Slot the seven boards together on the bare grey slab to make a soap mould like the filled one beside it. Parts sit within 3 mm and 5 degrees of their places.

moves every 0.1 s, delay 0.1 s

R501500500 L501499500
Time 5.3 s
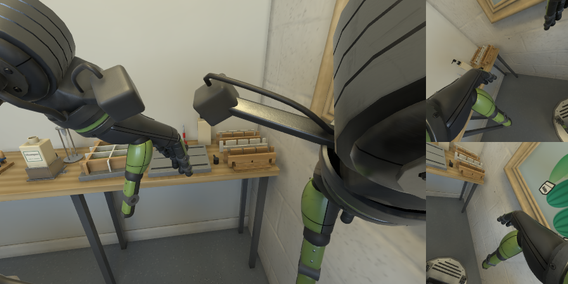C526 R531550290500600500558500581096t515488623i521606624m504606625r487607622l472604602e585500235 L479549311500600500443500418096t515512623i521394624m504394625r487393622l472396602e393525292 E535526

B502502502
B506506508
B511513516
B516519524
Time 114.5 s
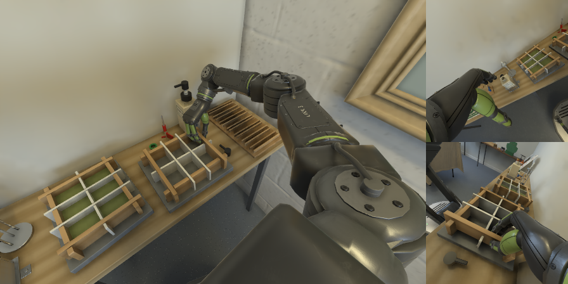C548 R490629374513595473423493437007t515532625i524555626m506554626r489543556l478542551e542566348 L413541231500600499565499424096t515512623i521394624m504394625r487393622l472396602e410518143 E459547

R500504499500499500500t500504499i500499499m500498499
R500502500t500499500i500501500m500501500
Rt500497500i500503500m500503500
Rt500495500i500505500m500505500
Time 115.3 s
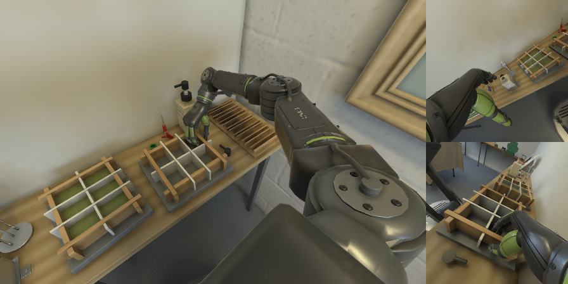C548 R490631374513595473423493436029t515523625i524567626m506567625r490541559l478540554e541567348 L413541231500600499565499424096t515512623i521394624m504394625r487393622l472396602e410518143 E459547

R501498499r500500502l500500503
R501494499r500500502l500500502e502493501
R500489499r500500502
R501480500r500500502
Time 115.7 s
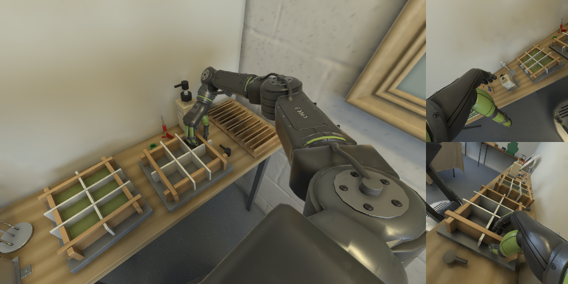C548 R490629374514595473423493436027t515526625i524567626m506568625r490541563l478540558e541565348 L413541231500600499565499424096t515512623i521394624m504394625r487393622l472396602e410518143 E459547

R502473499t500499500i500502500m500501500r500500502l501500501
R505469498r500500502
R510468496t500496500i500504500m500504500l501500501
R514467494m500504500
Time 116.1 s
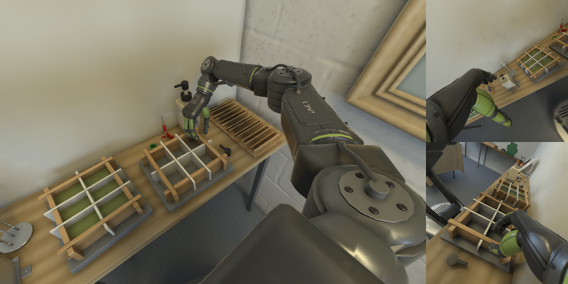C548 R492618373513595473423493436029t515525625i524569626m506568625r490541565l479539559e548560348 L413541231500600499565499424096t515512623i521394624m504394625r487393622l472396602e410518143 E459547

R518467492t500496500i500504500m500505500
R520468491t500495500i500504500m500505500e525484497
R520469492i500504500
R520470492500500499500t500495500i500505500m500505500
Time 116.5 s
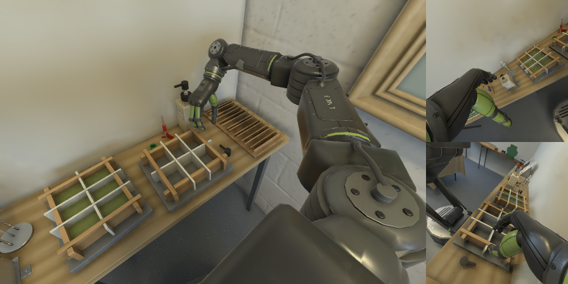C548 R499604370513595473423492436040t515520625i524574626m506575625r490541565l479539559e559553346 L413541231500600499565499424096t515512623i521394624m504394625r487393622l472396602e409518143 E459547

R518473492t500496500
R513480494t500496500i500503500m500503500
R507487497
R503494498
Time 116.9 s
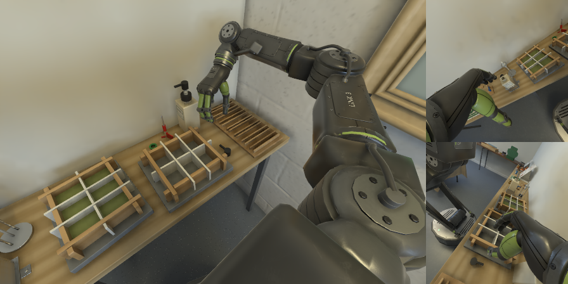C548 R506594367513595473423493436049t515515625i524578626m506579625r490541565l479539559e565551345 L413541231500600499565500424096t515512623i521394624m504394625r487393622l472396602e409518143 E459547

hold
R500499500
hold
hold
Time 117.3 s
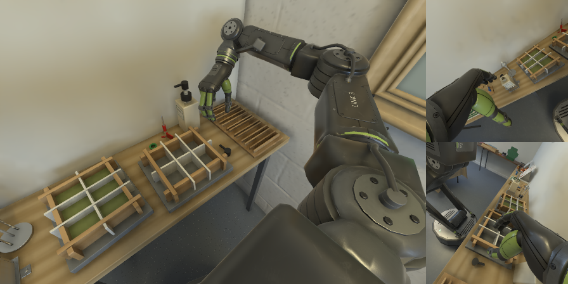C548 R506593367514595473423493436050t515514625i524579626m506579625r490541565l479539559e565551344 L413541231500600499565500424096t515512623i521394624m504394625r487393622l472396602e409518143 E459547

hold
hold
hold
hold
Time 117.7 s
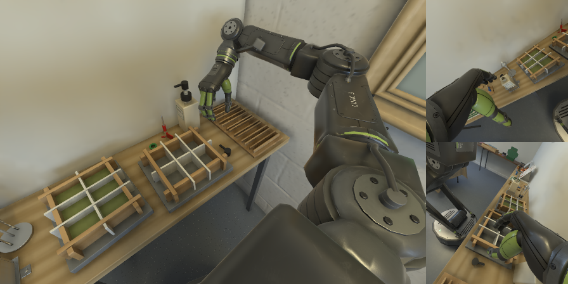C548 R506593367514595473423493436050t515514625i524579626m506579625r490541565l479539559e565551344 L413541231500600499565500424096t515512623i521394624m504394625r487393622l472396602e409518143 E459547

hold
hold
hold
hold
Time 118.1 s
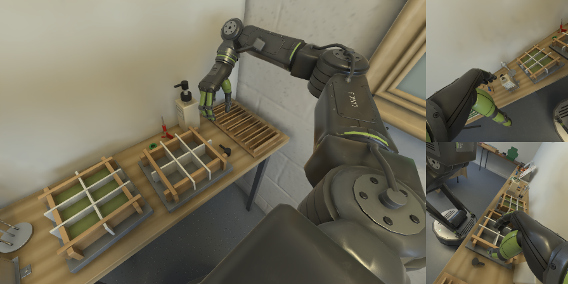C548 R506593367514595473423493436050t515514625i524579626m506579625r490541565l479539559e565551344 L413541231500600499565500424096t515512623i521394624m504394625r487393622l472396602e409518143 E459547

done
